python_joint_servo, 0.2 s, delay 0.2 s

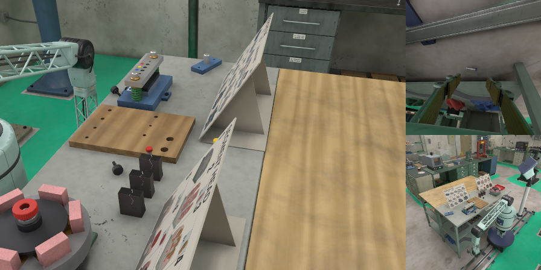R joints 0 102 84 -78 42 7, 579 -223 146, -22 -65 -73, 95 -30 -1, 84. Torso joints 14. Base. Camera -727 -859 1515, 81 18 -56, 24 -97 2
arm.servo_j([0.006, 1.778, 1.468, -1.368, 0.728, 0.130])
arm.gripper.move(0.084)
torso.move(0.014)
base.move(0.000, 0.000, 0.000)

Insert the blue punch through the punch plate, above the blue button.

arm.servo_j([0.052, 1.874, 1.413, -1.509, 0.763, 0.207])
